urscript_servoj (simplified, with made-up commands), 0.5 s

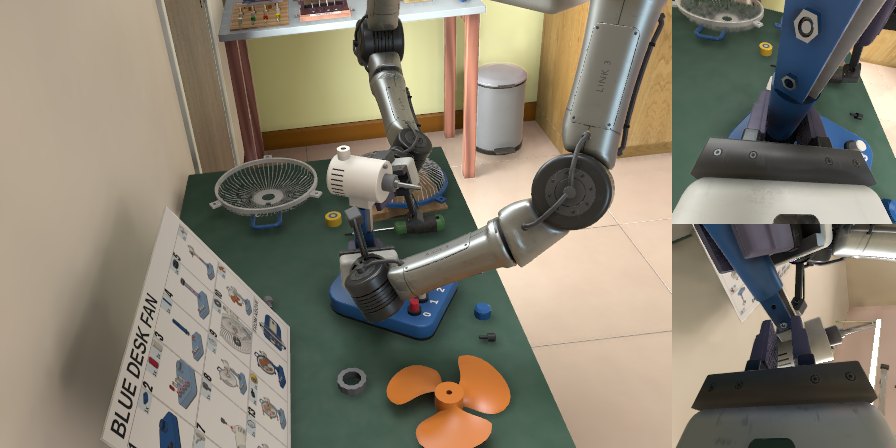R joints -12 28 -57 104 -109 -37 132, 290 -42 184, 89 45 0, -44 86 26, 19. L joints 24 14 -64 60 -66 72 -114, 321 -29 93, -52 -81 -26, -84 54 0, 34. Torso joints 568. Base. Camera 898 770 812, -45 -70 -55, -80 59 -9
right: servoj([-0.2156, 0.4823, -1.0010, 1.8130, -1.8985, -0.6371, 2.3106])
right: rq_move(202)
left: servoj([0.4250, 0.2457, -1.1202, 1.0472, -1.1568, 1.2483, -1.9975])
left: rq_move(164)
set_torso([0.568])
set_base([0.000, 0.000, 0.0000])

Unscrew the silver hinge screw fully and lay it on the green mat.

right: servoj([-0.1991, 0.4646, -0.9907, 1.8015, -1.8768, -0.6156, 2.2960])
right: rq_move(254)
left: servoj([0.4250, 0.2467, -1.1199, 1.0491, -1.1563, 1.2483, -1.9969])
left: rq_move(255)
